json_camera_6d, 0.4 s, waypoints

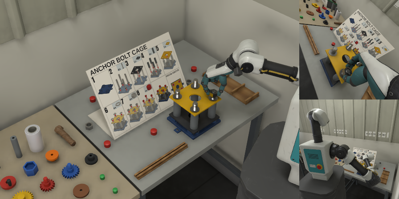R 251 -31 1656, 0 78 62, -95 -19 23, 25, tips 15 27 125, 22 66 126, 7 67 126, -10 40 66, -21 39 60. Base. Camera 1237, -2 -75 -66
{"arm": {"position": [0.251, -0.031, 1.656], "rotation": [-0.301, 0.594, -0.746, -0.954, -0.190, 0.234], "gripper": 0.025, "thumb": [0.015, 0.027, 0.125], "index": [0.022, 0.066, 0.126], "middle": [0.007, 0.067, 0.126], "ring": [-0.010, 0.040, 0.066], "little": [-0.021, 0.039, 0.060]}, "base": [0.000, 0.000, 0.000]}

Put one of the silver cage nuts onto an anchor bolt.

{"arm": {"position": [0.251, -0.026, 1.661], "rotation": [-0.585, 0.507, -0.633, -0.811, -0.366, 0.457], "gripper": 0.010, "thumb": [0.017, 0.045, 0.120], "index": [0.022, 0.058, 0.124], "middle": [0.007, 0.060, 0.123], "ring": [-0.010, 0.040, 0.066], "little": [-0.021, 0.039, 0.060]}, "base": [0.000, 0.000, 0.000]}
